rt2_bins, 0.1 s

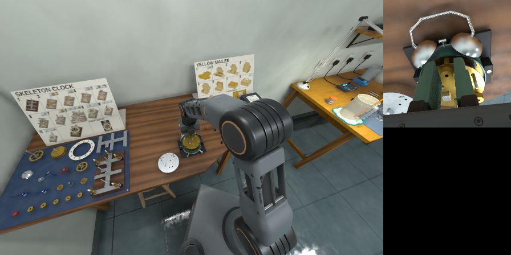R 395 319 74, 0 0 -100, 52 -85 0, 20. Base. Head 17 52. Camera 12 189 643, 59 18 -79, 29 -96 0

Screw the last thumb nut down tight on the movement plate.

0 128 128 128 128 128 128 255 128 128 128 128 128
